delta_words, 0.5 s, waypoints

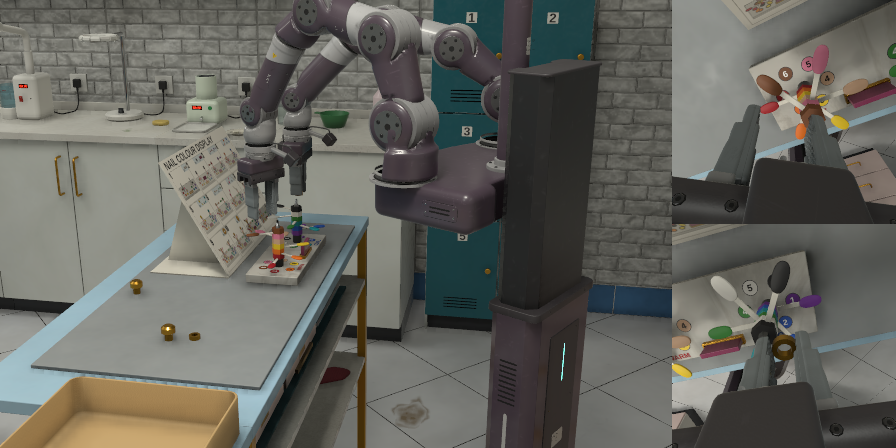R -97 536 1938, 0 100 2, 25 -2 97, 21. L -167 530 1734, 0 100 2, 72 -1 70, 42. Base. Camera 698, 0 31 95, 100 1 0

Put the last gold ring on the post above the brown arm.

R left 5 up 2 near 20 ccw 2 close 6 L left 47 down 28 near 136 tipnear 1 ccw 19 open 3 B500500500
